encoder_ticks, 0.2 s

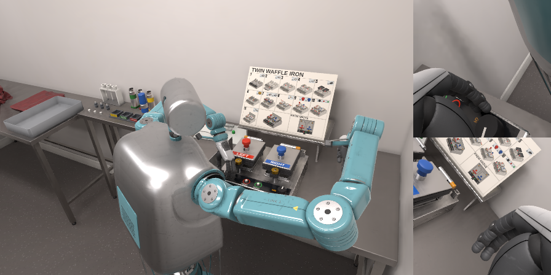R joints 139 71 -109 97 114 -71 -13, 494 -343 290, 0 0 -100, 77 64 0, 34, tips 15 22 125, 23 71 126, 6 71 125. L joints 97 46 -95 133 97 -51 -3, 298 56 106, -15 1 -99, 0 100 1, 49, tips 15 -18 124, 24 -76 126, 10 -88 126. Torso joints 284. Base. Camera -252 -741 909, 43 72 -54, 82 -56 -9
3625,2850,804,3154,3342,1243,1895,34,15,22,125,23,71,126,6,71,125,3155,2567,972,3564,3147,1473,2012,49,15,-18,124,24,-76,126,10,-88,126,284,0,0,2048

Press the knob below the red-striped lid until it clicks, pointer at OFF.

3625,2850,804,3155,3341,1243,1895,34,16,22,125,23,71,126,6,71,125,3176,2579,962,3625,3019,1483,2152,44,15,-18,124,24,-76,126,6,-78,126,284,0,0,2048
